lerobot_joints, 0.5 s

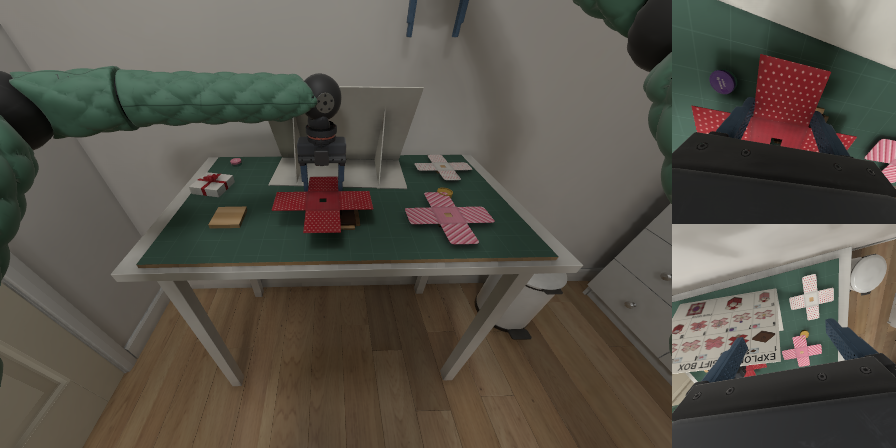R joints 117 26 -95 51 -75 110 -153, 965 -264 381, 0 0 -100, 1 -100 0, 110. L joints 105 31 -97 107 102 -87 75, 718 23 73, 0 0 -100, 1 -100 0, 77. Torso joints 444. Base. Head -1 39. Camera 150 -2 413, 77 -1 -64, -1 -100 0
{"right_j1.pos": 116.9, "right_j2.pos": 25.8, "right_j3.pos": -95.1, "right_j4.pos": 51.4, "right_j5.pos": -75.1, "right_j6.pos": 109.8, "right_j7.pos": -153.5, "right_grip.pos": 100, "left_j1.pos": 104.6, "left_j2.pos": 31.5, "left_j3.pos": -97.4, "left_j4.pos": 106.9, "left_j5.pos": 101.6, "left_j6.pos": -86.7, "left_j7.pos": 74.7, "left_grip.pos": 70, "t1.pos": 443.8, "forward.pos": 0.0, "left.pos": 0.0, "turn_left.pos": 0.0, "pan.pos": -0.8, "tilt.pos": 38.9}

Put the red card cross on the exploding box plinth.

{"right_j1.pos": 117.0, "right_j2.pos": 25.8, "right_j3.pos": -95.1, "right_j4.pos": 51.5, "right_j5.pos": -75.1, "right_j6.pos": 109.8, "right_j7.pos": -153.4, "right_grip.pos": 100, "left_j1.pos": 103.3, "left_j2.pos": 27.6, "left_j3.pos": -97.7, "left_j4.pos": 105.3, "left_j5.pos": 100.5, "left_j6.pos": -85.3, "left_j7.pos": 76.9, "left_grip.pos": 65, "t1.pos": 443.9, "forward.pos": 0.0, "left.pos": 0.0, "turn_left.pos": 0.0, "pan.pos": -0.9, "tilt.pos": 38.9}
